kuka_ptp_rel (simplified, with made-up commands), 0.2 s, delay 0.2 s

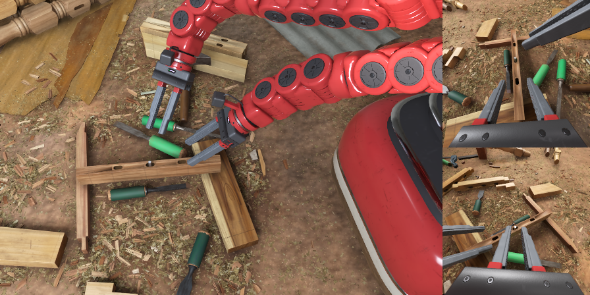R joints -9 16 24 3 80 -27 75, 659 -270 163, 46 57 -68, 78 -62 0, 21. L joints -90 19 19 -3 138 9 91, 589 -223 113, 73 -7 -68, -9 -100 0, 47. Torso joints 101. Camera 674 348 937, -15 -56 -81, -98 22 3

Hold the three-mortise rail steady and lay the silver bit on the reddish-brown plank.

R: PTP_REL {A1 0.43, A2 0.08, A3 -0.25, A4 -0.07, A5 -0.34, A6 0.06, A7 -0.29}
L: PTP_REL {A1 0.81, A2 0.08, A3 -0.43, A4 -0.05, A5 -1.22, A6 -0.01, A7 0.86}
SET_torso({t1 -14.5})
